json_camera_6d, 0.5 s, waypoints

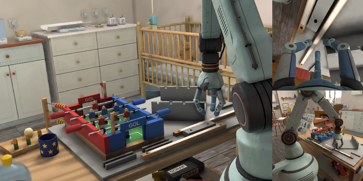R 273 72 1185, 7 96 28, -56 -19 81, 36, tips 0 -26 147, 23 13 147, -22 13 146. Base. Camera 489, -7 -95 -29
{"arm": {"position": [0.273, 0.072, 1.185], "rotation": [-0.828, 0.215, -0.518, -0.556, -0.193, 0.808], "gripper": 0.036, "thumb": [0.000, -0.026, 0.147], "index": [0.023, 0.013, 0.147], "middle": [-0.022, 0.013, 0.146]}, "base": [0.000, 0.000, 0.000]}

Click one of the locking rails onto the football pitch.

{"arm": {"position": [0.273, 0.100, 1.193], "rotation": [-0.827, 0.216, -0.518, -0.557, -0.193, 0.808], "gripper": 0.036, "thumb": [0.000, -0.026, 0.147], "index": [0.023, 0.013, 0.146], "middle": [-0.023, 0.013, 0.146]}, "base": [0.000, 0.000, 0.000]}
